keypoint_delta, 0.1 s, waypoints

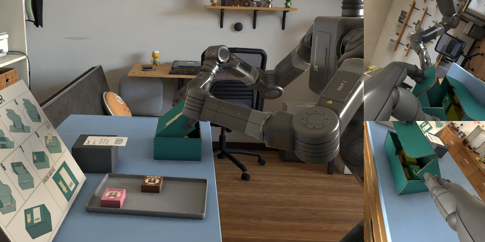R 74 400 1559, 0 99 -10, -70 -7 -71, 30, tips 55 103 75, 28 143 98, 5 153 102, -17 145 97, -40 123 85. L 46 351 1295, -28 69 67, -36 57 -74, 78, tips 16 -1 125, 24 -94 126, 6 -94 125, -10 -40 62, -21 -39 57. Base. Camera 1341, 1 27 96, 100 -3 0

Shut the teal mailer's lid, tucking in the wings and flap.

R476494501520495498527502504t500500500i500502497m500500500r499500500l500500500 L499500499507493511496509490t500498500i500501500m500503500r500500499l500499499 B500499500
